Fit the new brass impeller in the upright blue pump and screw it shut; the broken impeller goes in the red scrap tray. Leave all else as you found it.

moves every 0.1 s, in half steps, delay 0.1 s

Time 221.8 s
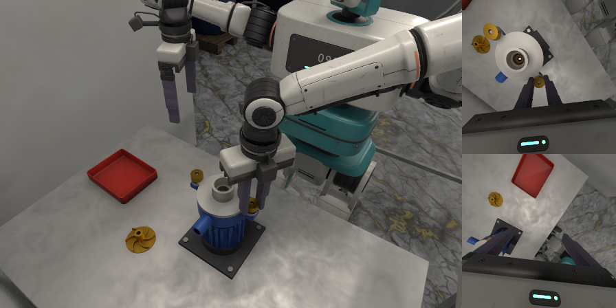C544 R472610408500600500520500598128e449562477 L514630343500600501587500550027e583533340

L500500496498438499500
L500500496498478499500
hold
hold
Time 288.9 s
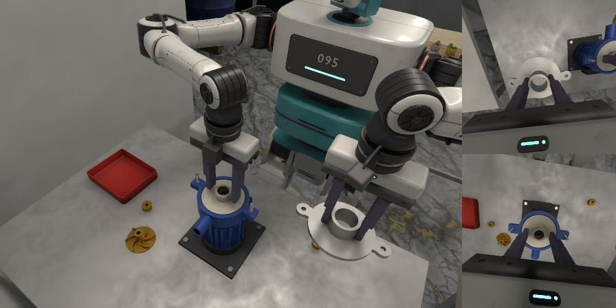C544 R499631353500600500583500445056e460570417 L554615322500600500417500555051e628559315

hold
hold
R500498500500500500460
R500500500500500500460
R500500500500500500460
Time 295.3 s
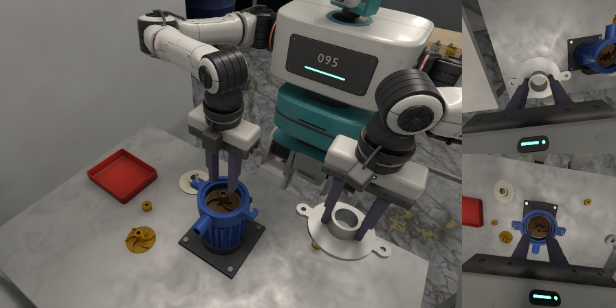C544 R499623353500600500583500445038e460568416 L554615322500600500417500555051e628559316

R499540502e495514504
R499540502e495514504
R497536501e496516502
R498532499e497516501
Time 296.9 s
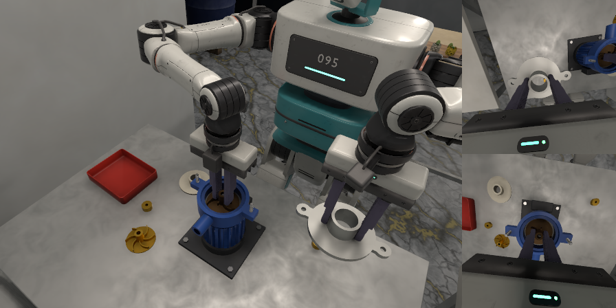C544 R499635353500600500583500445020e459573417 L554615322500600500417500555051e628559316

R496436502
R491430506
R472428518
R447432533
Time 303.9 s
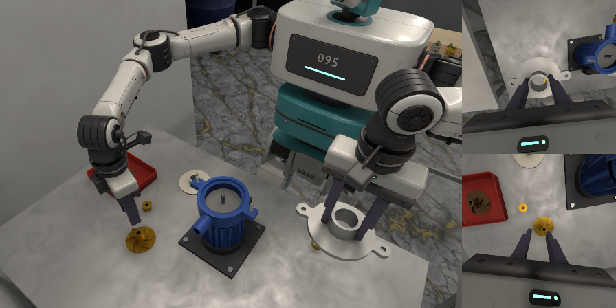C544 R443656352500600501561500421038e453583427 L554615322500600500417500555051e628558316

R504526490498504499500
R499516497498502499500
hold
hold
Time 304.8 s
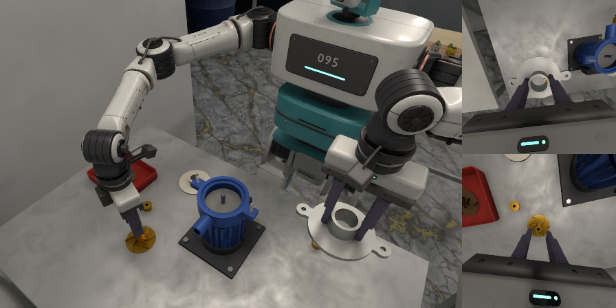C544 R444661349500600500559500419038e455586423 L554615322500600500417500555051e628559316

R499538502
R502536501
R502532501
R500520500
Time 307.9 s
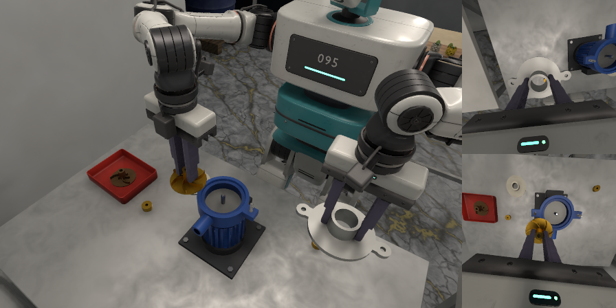C544 R483613351500600500579500438020e458563421 L554615322500600500417500555051e628559316

R580528505501490498500
R557556503501490498500
R529558502
R512542500498496499500
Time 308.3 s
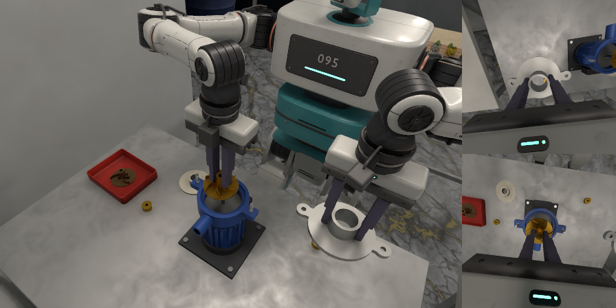C544 R498621352500600500583500444020e461565417 L554615322500600500417500555051e628559316

R502522501
R500508500500500500500
hold
hold
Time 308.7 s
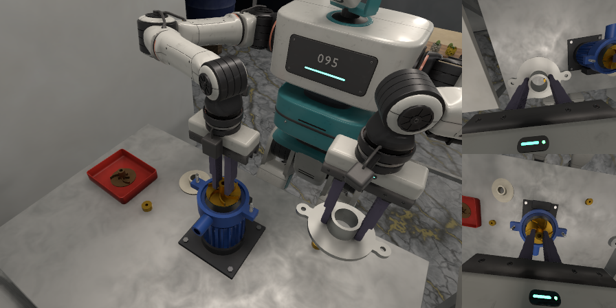C544 R499626352500600500583500445020e460568416 L553615322500600500417500555051e628559316

hold
R499502502
R499508502
R500512500
R500512500
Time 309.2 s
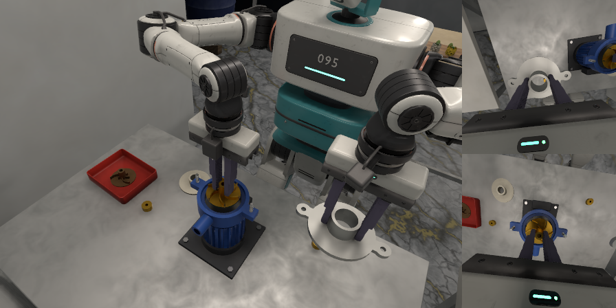C544 R499627352500600500583500445020e460569416 L554615322500600500417500555051e628559316

R502520501
R502528501
R500532500
R500528500
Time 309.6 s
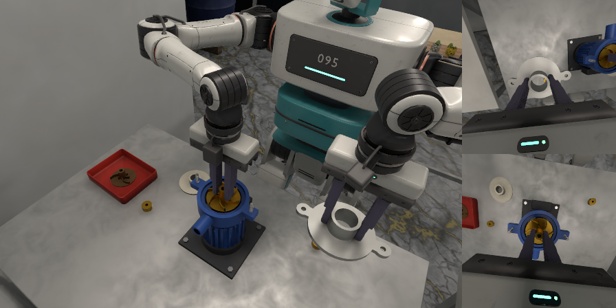C544 R499632353500600500583500445020e460571416 L554615322500600500417500555051e628559316

R500516500
hold
hold
R500504500500500500518
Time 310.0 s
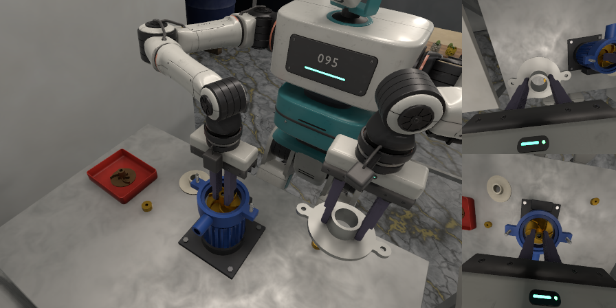C544 R499635352500600500583500445020e459573416 L554615322500600500417500555051e628559316

hold
hold
hold
R500496500
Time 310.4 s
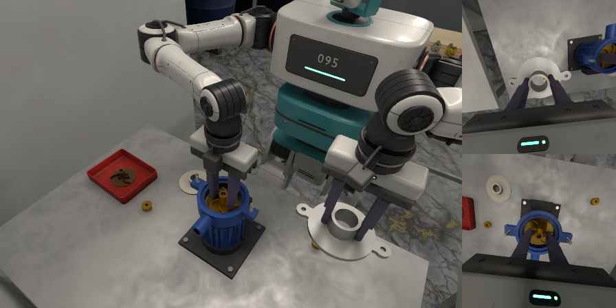C544 R499636352500600500583500445038e459573416 L554615322500600500417500555051e628559316

R500476500
R499452502
R494434513
R487430529500500500518
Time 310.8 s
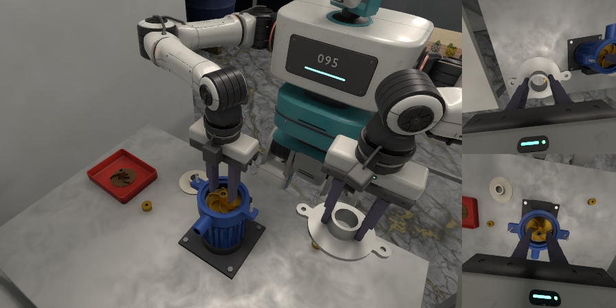C544 R499629353500600500583500445038e460571417 L554615322500600500417500555051e628559316

R475450555
R463480578
R456510586e457508584
R458532587e462516587
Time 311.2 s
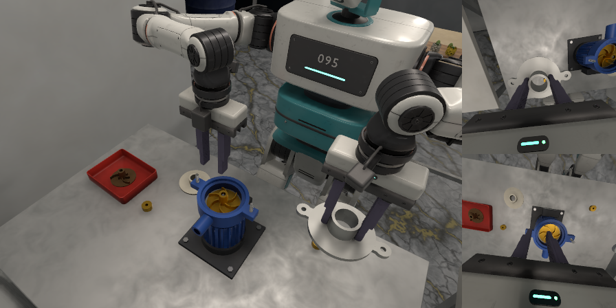C544 R492620366500600499583500445046e454567427 L554615322500600500417500555051e628559316

R461546582e468528586
R463556578e475530586
R465564572
R467570569
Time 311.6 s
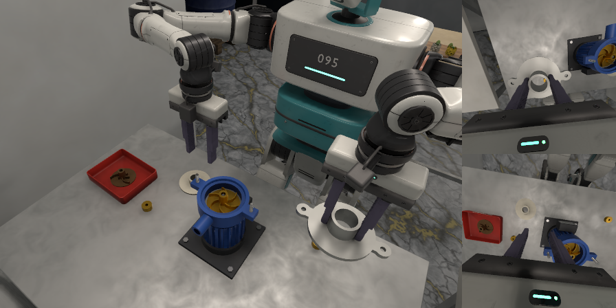C544 R483631384500600499583500445056e447572447 L554615322500600500417500555051e628559316

R471576562
R475582552
R480586539
R487586529
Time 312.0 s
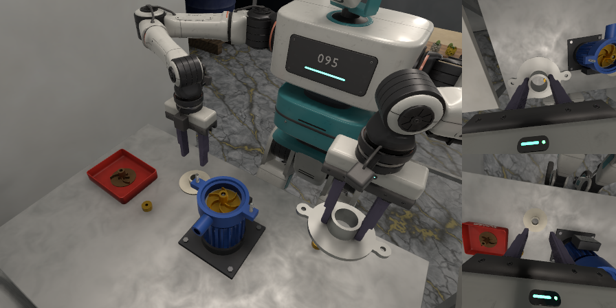C544 R477649397500600500583500445056e445580464 L554615322500600500417500555051e628559316

R492568516
R497544505
R500524500
R500510500
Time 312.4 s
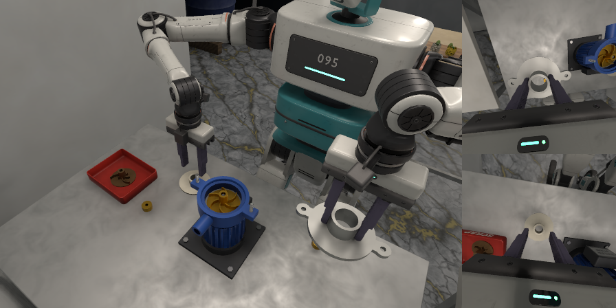C544 R476662400500600500583500445056e445585468 L554615322500600500417500555051e628559316

hold
hold
hold
R500516500
R500532500
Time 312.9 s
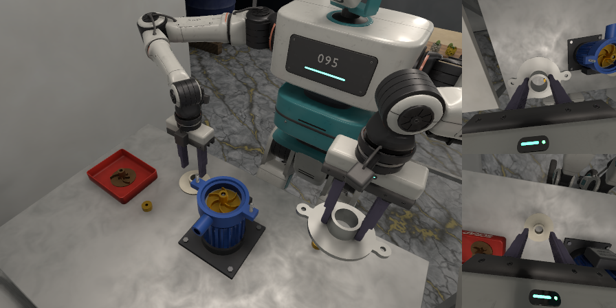C544 R476663400500600500583500445056e446586468 L554615322500600500417500555051e628559316

R500540500
R498538499e501506491
R500536500
R500532500
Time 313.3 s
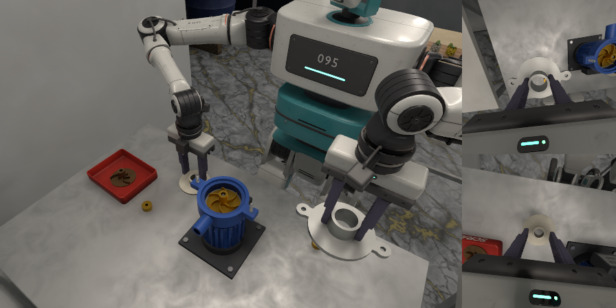C544 R476671400500600500583500445056e446588467 L554615322500600500417500555051e628559316

R502520501
hold
hold
R499500502500500500460
R499500502500500500460
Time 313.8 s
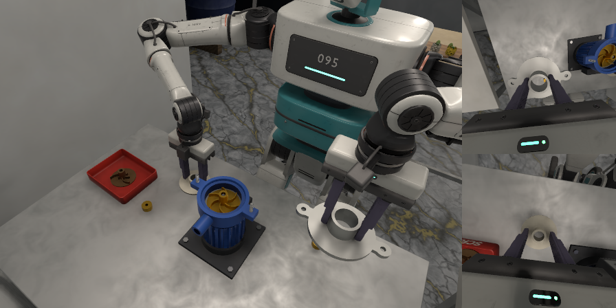C544 R476675400500600500583500445056e446589466 L554615322500600500417500555051e628559316

R500500500500500500460
hold
hold
R500500500500500500464
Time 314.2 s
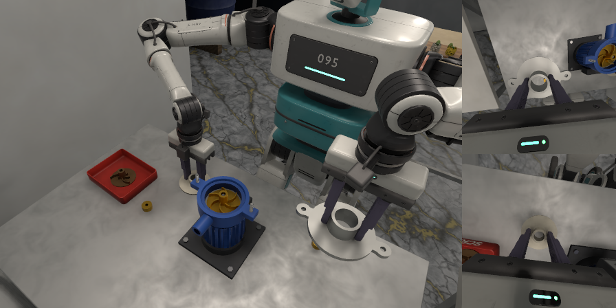C544 R476675400500600500583500445036e446589467 L554615322500600500417500555051e628559316

R500494500
R500472500
R501444498
R502420497
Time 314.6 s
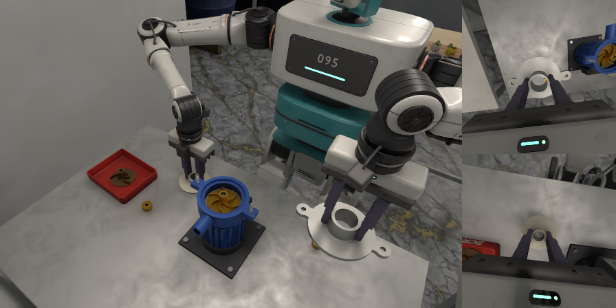C544 R476673400500600500583500445036e446589467 L553615322500600500417500555051e628559316

R504408493
R506402487
R509402482
R514404473
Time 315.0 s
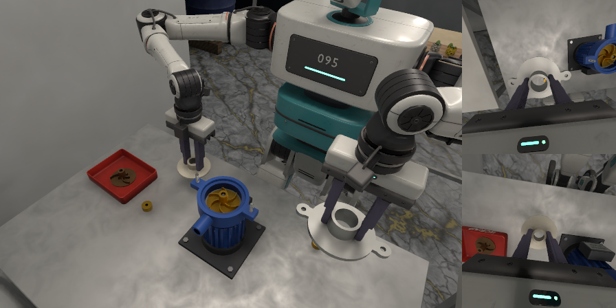C544 R476653398500600499583500445036e445582467 L554615322500600500417500555051e628559316

R517408466e500458455
R519412458
R524418449
R530426441
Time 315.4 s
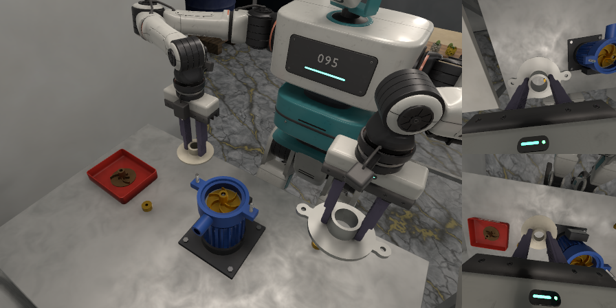C544 R480632391500600500583500445036e445574457 L554615322500600500417500555051e628559316

R533436431
R539450423
R542462418
R542482413
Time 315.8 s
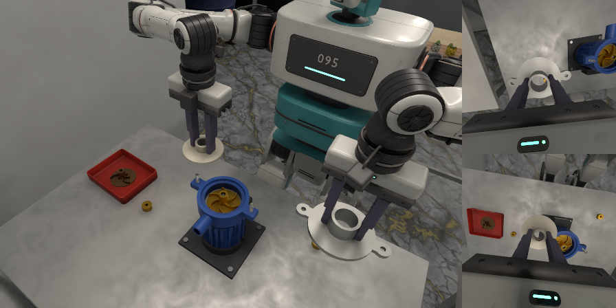C544 R487618376500600501583500445036e449566439 L554615322500600500417500555051e628559316

R542500413e541488419
R537528422e537500433
R530548436
R516550463
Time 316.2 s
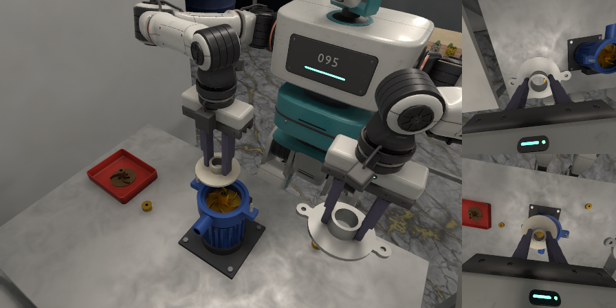C544 R497618357500600501583501445036e458564420 L554615322500600500417500555051e628558316

R506542487
R499524497
R499512502
hold
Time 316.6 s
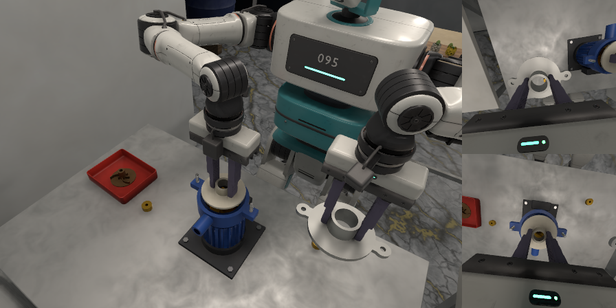C544 R499626352500600500583500445036e460568416 L553615322500600500417500555051e628559316

hold
hold
R499508502
R500516500
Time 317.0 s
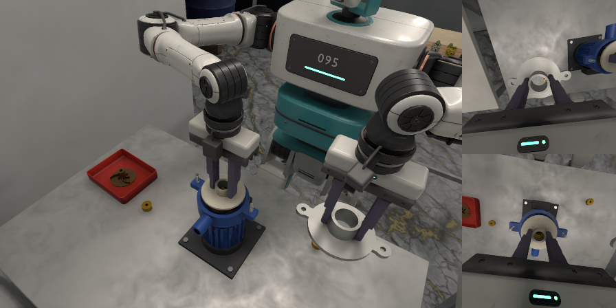C544 R499627352500600500583500445036e460568416 L554615322500600500417500555051e628559316

R500518500
R500516500
R499520502
R500522500
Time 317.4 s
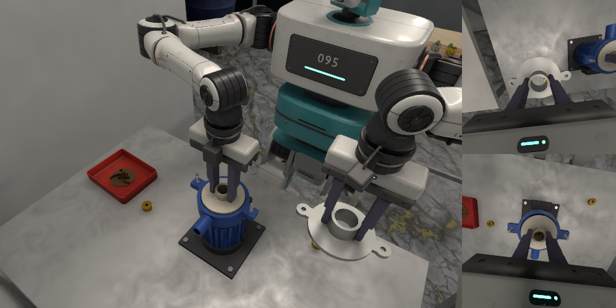C544 R499631352500600500583500445036e460570416 L554615322500600500417500555051e628559316

R500514500
hold
hold
R500498500
R500486500
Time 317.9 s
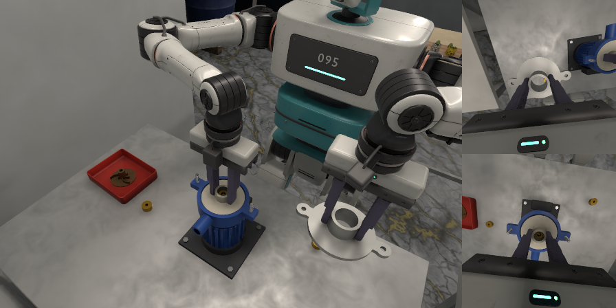C544 R499633353500600500583500445036e460571416 L554615322500600500417500555051e628559316

R500474500
R500472500
R502484501
hold
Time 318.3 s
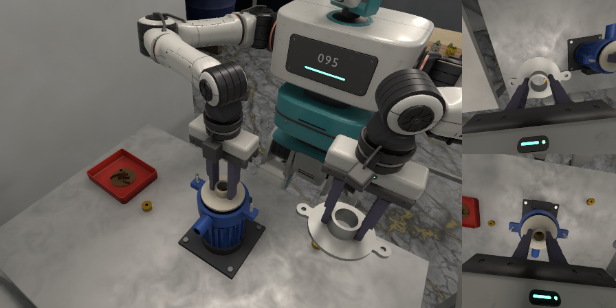C544 R499628353500600500583500445036e460569417 L554615322500600500417500555051e628559316

hold
R500502500
R497504501
R499508502
R499512502
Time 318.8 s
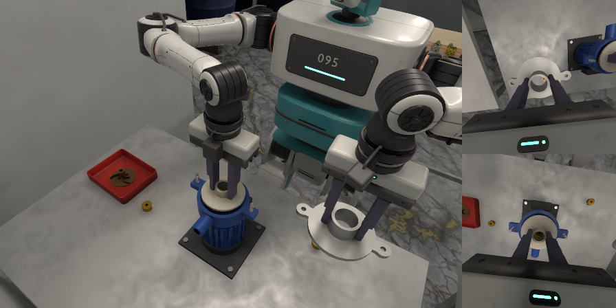C544 R499628353500600500583500445036e460569417 L554615322500600500417500555051e628559316

R500520500
R500524500
R500516500
hold
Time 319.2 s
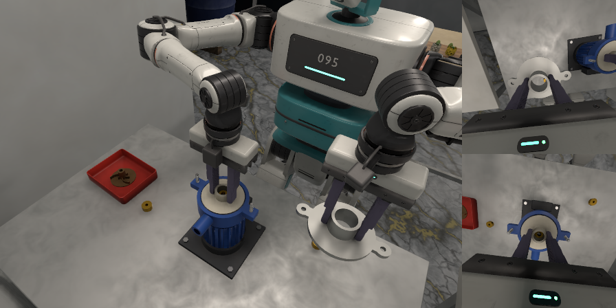C544 R499633353500600500583500445036e459571417 L554615322500600500417500555051e628559316

hold
R500504500500500500520
hold
hold
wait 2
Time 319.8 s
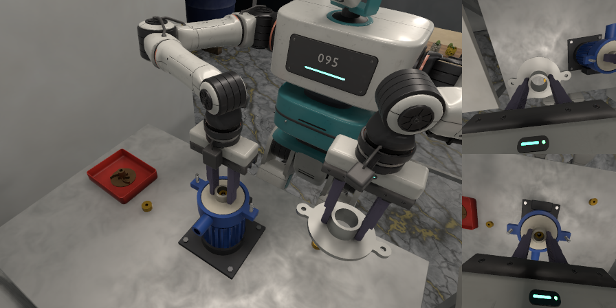C544 R499633353500600500583500445041e459571417 L554615322500600500417500555051e628559316

hold
R500498500
R500478500
R496454502
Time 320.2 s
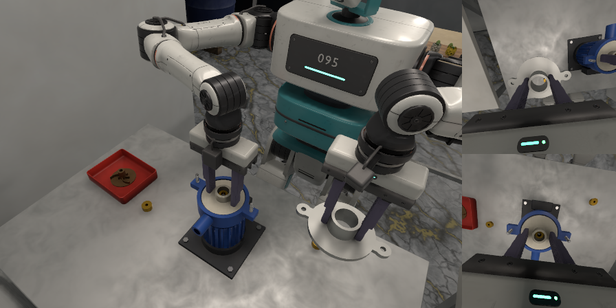C544 R499633353500600500583500445056e459571417 L554615322500600500417500555051e628559316

R479440508
R456438518500500500492
R434452527
R418474534 L496498502
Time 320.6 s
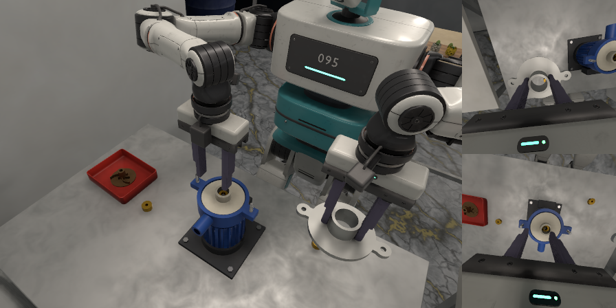C544 R492620355500600500583500445056e458566420 L554615322500600500417500555051e628559316

R410492536 L474496515
R407508536 L447494528
R408524535e476512554 L428492540
R412534532e480512551 L417492547
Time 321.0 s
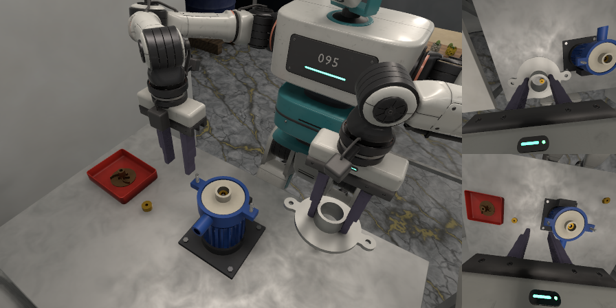C544 R472619363500600500583500445048e452567432 L546614326500600500417500555051e621557315

R419544532 L413494549
R424556531 L413494549
R434570527 L414496548
R442578521 L414498548
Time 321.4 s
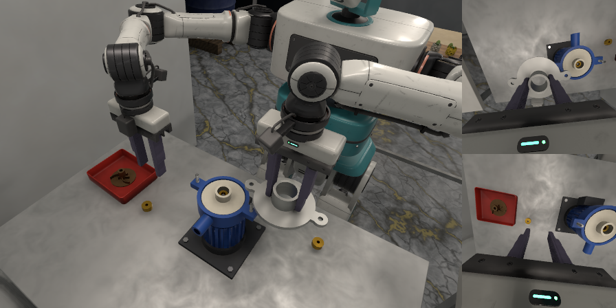C544 R454630370500600500583500445048e447572443 L527613337501600500417500555051e601555319

R454584516 L414502548
R465590514 L414506548
R475590510 L419514546
R485584505 L428522540e435506544
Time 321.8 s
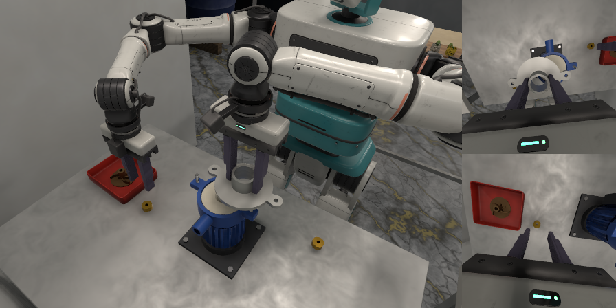C544 R445650374500600500583500445048e446580448 L507615348501600500417500555051e581555327

R494566501 L455526524
R500544500 L480526509
R500522500 L496518502
R500508500 L500508500
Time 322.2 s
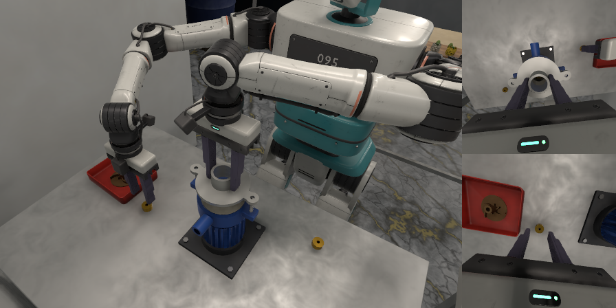C544 R443663374500600500584500445048e446586449 L499621353500600500417500555051e571557334

R500502500
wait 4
L502498501
hold
hold
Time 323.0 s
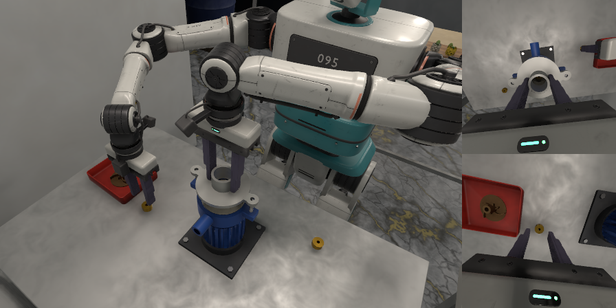C544 R443663374500600500583500445048e446586449 L499621353500600500417500555051e571558333

hold
R502516501 L500502500
R502534501 L500508500
R499542502 L500512500
R500538500 L500512500
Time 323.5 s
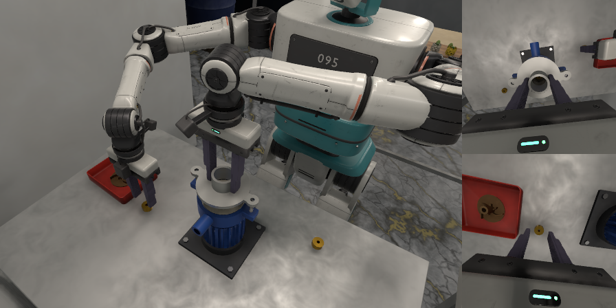C544 R444667374500600500583500445048e446588448 L499622353500600500417500555051e571558333

R502536501 L500518500
R500532500 L500524500
R500520500 L500526500
L500524500
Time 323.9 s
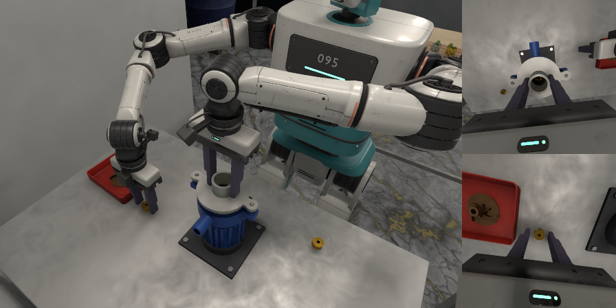C544 R444675374500600500583500445048e447591448 L499627353500600500417500555051e571560333

L502514501
hold
hold
hold
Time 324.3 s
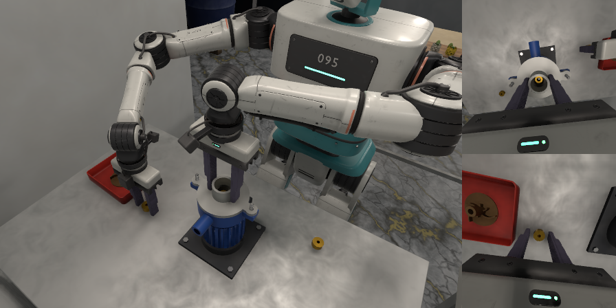C544 R444676374500600500583500445048e447591447 L499630353500600500417500555051e571562332

R500500500500500500460 L500502500500500500519
R500500500500502500460
R500500500500502500460
R500500500500500500466
hold
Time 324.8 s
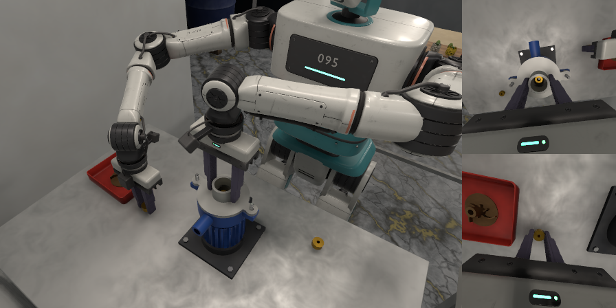C544 R444676374500600500583500444027e447591447 L499630353500600500417500555063e571562332

hold
L500488500
L500464500
R502486501500498500500 L502444501500498500500
